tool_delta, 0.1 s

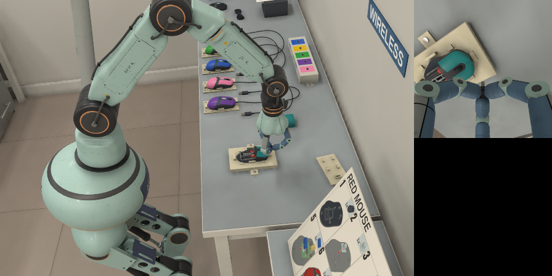R 82 1016 1099, -6 100 -1, 51 2 -86, 6, tips 0 -11 132, 9 5 132, -10 5 132. Camera 1083, -7 65 76, 99 11 0

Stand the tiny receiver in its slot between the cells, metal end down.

R476469504501498547494t500502499i496498498m503498499
